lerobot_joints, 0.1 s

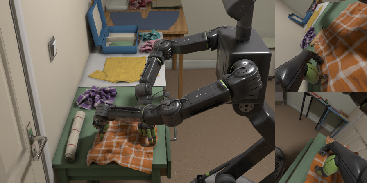R joints 78 9 -103 80 104 -41 -28, 407 123 796, -12 2 -99, 0 100 2, 41, tips 15 19 124, 23 74 125, 6 75 125, -10 40 66, -21 39 60. L joints 70 16 -73 38 105 -59 -84, 643 101 797, 22 0 -97, -4 100 -1, 40, tips 15 -19 124, 23 -75 126, 6 -74 125, -10 -40 66, -22 -39 59. Torso joints 385. Base. Camera 398 1498 1828, 4 -87 -50, -100 -3 -3
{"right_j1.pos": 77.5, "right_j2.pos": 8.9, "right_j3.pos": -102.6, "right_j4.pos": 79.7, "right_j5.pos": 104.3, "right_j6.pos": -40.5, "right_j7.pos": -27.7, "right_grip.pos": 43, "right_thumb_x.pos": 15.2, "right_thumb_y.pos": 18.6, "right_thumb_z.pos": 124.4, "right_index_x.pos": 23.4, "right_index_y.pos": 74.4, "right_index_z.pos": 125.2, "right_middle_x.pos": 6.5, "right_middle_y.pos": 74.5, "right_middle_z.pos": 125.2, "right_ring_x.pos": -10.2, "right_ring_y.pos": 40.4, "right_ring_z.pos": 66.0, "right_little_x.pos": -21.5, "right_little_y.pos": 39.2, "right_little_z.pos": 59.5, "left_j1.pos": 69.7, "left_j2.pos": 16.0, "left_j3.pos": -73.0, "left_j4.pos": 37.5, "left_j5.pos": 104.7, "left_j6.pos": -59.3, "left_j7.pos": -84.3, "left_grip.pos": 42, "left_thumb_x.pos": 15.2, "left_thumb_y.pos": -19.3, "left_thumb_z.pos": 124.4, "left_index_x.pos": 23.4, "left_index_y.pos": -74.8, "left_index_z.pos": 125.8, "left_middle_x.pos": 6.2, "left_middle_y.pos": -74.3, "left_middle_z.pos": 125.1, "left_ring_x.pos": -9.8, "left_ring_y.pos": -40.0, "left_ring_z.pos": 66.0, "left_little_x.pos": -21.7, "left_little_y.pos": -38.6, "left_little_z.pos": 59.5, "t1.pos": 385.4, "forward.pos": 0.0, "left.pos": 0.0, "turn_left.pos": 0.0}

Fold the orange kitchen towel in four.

{"right_j1.pos": 77.2, "right_j2.pos": 8.6, "right_j3.pos": -102.9, "right_j4.pos": 79.1, "right_j5.pos": 104.3, "right_j6.pos": -40.8, "right_j7.pos": -27.8, "right_grip.pos": 34, "right_thumb_x.pos": 15.2, "right_thumb_y.pos": 23.0, "right_thumb_z.pos": 124.4, "right_index_x.pos": 23.4, "right_index_y.pos": 70.6, "right_index_z.pos": 125.2, "right_middle_x.pos": 6.4, "right_middle_y.pos": 69.5, "right_middle_z.pos": 125.2, "right_ring_x.pos": -10.3, "right_ring_y.pos": 40.2, "right_ring_z.pos": 65.5, "right_little_x.pos": -21.0, "right_little_y.pos": 39.3, "right_little_z.pos": 59.6, "left_j1.pos": 69.5, "left_j2.pos": 15.6, "left_j3.pos": -73.3, "left_j4.pos": 36.7, "left_j5.pos": 104.2, "left_j6.pos": -59.0, "left_j7.pos": -84.5, "left_grip.pos": 33, "left_thumb_x.pos": 15.2, "left_thumb_y.pos": -23.7, "left_thumb_z.pos": 124.4, "left_index_x.pos": 23.5, "left_index_y.pos": -68.8, "left_index_z.pos": 125.3, "left_middle_x.pos": 6.1, "left_middle_y.pos": -69.5, "left_middle_z.pos": 125.1, "left_ring_x.pos": -9.8, "left_ring_y.pos": -40.2, "left_ring_z.pos": 65.6, "left_little_x.pos": -21.5, "left_little_y.pos": -38.6, "left_little_z.pos": 59.6, "t1.pos": 385.1, "forward.pos": -0.1, "left.pos": 0.2, "turn_left.pos": 0.0}
